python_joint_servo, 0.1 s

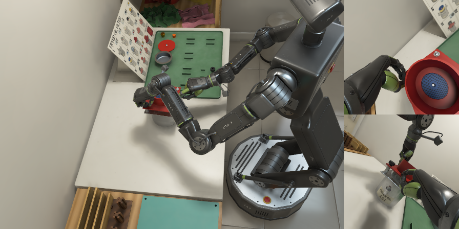R joints 49 7 -88 92 -15 -40 71, 444 210 875, 38 43 -81, 56 60 58, 0, tips 33 78 94, 29 110 121, 6 40 64, -10 38 58, -22 38 55. L joints 35 42 -21 96 28 -85 38, 557 365 923, -1 0 -100, -93 -36 1, 20, tips 16 -33 123, 24 -67 125, 6 -68 125, -10 -40 63, -22 -40 56. Torso joints 445. Base. Camera -160 921 2087, 41 -40 -82, -79 -61 -9
right.servo_j([0.847, 0.121, -1.529, 1.609, -0.265, -0.697, 1.238])
right.gripper.move(0.000)
right.move_thumb(0.033, 0.078, 0.094)
right.move_index(0.029, 0.110, 0.121)
right.move_middle(0.006, 0.040, 0.064)
right.move_ring(-0.010, 0.038, 0.058)
right.move_little(-0.022, 0.038, 0.055)
left.servo_j([0.607, 0.734, -0.369, 1.673, 0.482, -1.486, 0.665])
left.gripper.move(0.020)
left.move_thumb(0.016, -0.033, 0.123)
left.move_index(0.024, -0.067, 0.125)
left.move_middle(0.006, -0.068, 0.125)
left.move_ring(-0.010, -0.040, 0.063)
left.move_little(-0.022, -0.040, 0.056)
torso.move(0.445)
base.move(0.000, 0.000, 0.000)

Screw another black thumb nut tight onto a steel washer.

right.servo_j([0.851, 0.119, -1.536, 1.603, -0.250, -0.702, 1.232])
right.move_thumb(0.034, 0.078, 0.094)
right.move_index(0.028, 0.102, 0.124)
right.move_ring(-0.010, 0.038, 0.059)
right.move_little(-0.022, 0.038, 0.054)
left.servo_j([0.601, 0.826, -0.347, 1.595, 0.834, -1.286, 0.174])
left.gripper.move(0.004)
left.move_thumb(0.019, -0.058, 0.113)
left.move_index(0.022, -0.055, 0.121)
left.move_middle(0.005, -0.055, 0.120)
left.move_ring(-0.010, -0.040, 0.060)
left.move_little(-0.021, -0.041, 0.054)
